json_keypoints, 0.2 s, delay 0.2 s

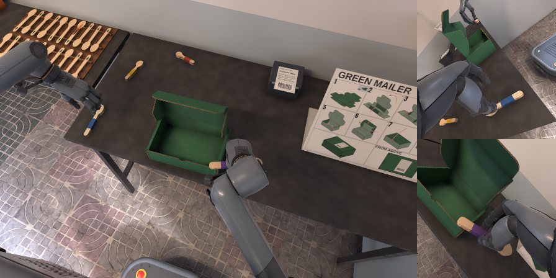R 538 -150 911, 5 2 -100, 95 32 5, 12, tips 17 29 124, 24 57 125, 6 58 125, -14 58 121. L 584 385 880, 1 -1 -100, -9 100 -1, 46, tips 17 -16 124, 26 -78 125, 6 -78 125, -15 -78 121. Base. Camera 209 -184 1659, 45 15 -88, 32 -95 0
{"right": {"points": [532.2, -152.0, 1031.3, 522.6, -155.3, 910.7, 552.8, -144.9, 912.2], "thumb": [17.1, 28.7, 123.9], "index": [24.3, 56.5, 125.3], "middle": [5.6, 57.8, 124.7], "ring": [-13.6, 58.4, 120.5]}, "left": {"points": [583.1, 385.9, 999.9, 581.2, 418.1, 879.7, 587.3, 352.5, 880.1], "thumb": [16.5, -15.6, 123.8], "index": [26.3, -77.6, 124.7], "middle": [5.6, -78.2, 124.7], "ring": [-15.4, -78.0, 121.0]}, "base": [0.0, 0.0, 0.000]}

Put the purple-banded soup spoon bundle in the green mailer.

{"right": {"points": [526.9, -53.0, 1027.4, 523.0, -54.0, 907.0, 542.7, -50.4, 908.0], "thumb": [20.3, 50.5, 117.0], "index": [23.3, 42.4, 119.6], "middle": [5.6, 52.1, 122.3], "ring": [-13.6, 56.9, 119.7]}, "left": {"points": [583.6, 386.1, 999.8, 581.7, 418.5, 879.6, 587.8, 352.4, 880.1], "thumb": [16.4, -15.0, 123.9], "index": [26.8, -77.6, 124.7], "middle": [5.6, -77.9, 124.9], "ring": [-15.1, -78.2, 121.0]}}
